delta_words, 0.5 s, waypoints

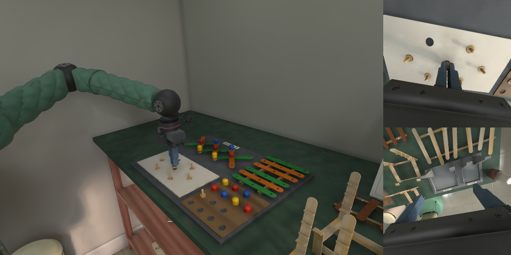R 346 168 148, 0 100 0, 55 0 -84, 110. L -92 380 729, 0 100 0, 55 0 -84, 4. Base. Camera 422, -3 34 94, 100 9 0

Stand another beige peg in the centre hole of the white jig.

R right 0 tipaway 0 L left 1 down 5 near 1 tipaway 0 close 4 B500500500
